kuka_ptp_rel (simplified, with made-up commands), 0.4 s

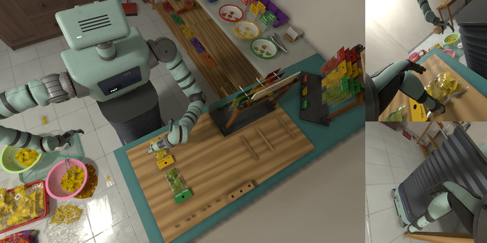R joints -20 99 -47 123 -75 35 38, 63 -379 695, 1 0 -100, -50 87 -1, 81, tips 13 -10 103, 18 89 104, 3 90 105. L joints 48 25 -33 106 -141 110 120, 398 14 853, -18 1 -98, 4 100 0, 81, tips 13 13 102, 17 -89 104, 3 -91 105. Torso joints 203. Base. Camera 663 -43 1749, -33 24 -91, 51 86 4

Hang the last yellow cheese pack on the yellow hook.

L: PTP_REL {A1 -1.10, A2 -0.34, A3 -0.65, A4 -1.19, A5 -0.31, A6 -1.48, A7 -0.96}
L: GRIP(80.0)
